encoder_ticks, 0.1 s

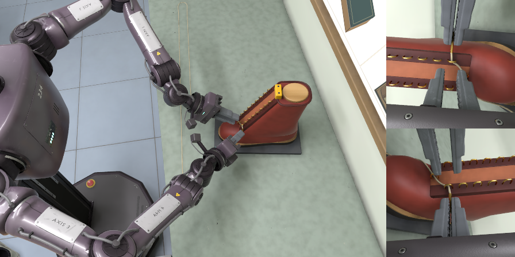R joints 80 30 -116 84 14 -6 20, 651 49 121, 61 73 -31, 49 -4 87, 2. L joints 91 43 -119 106 -8 -46 26, 636 107 131, 86 -17 -48, -49 4 -87, 16. Torso joints 713. Base. Camera 565 -500 1103, -5 51 -86, 100 -3 -8
2959,2387,733,3004,2207,1979,2270,2,3088,2541,694,3256,1958,1525,2339,16,713,0,0,2048

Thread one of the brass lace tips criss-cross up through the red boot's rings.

2962,2404,732,3012,2207,1989,2267,0,3093,2552,689,3258,1970,1554,2327,16,713,0,0,2048
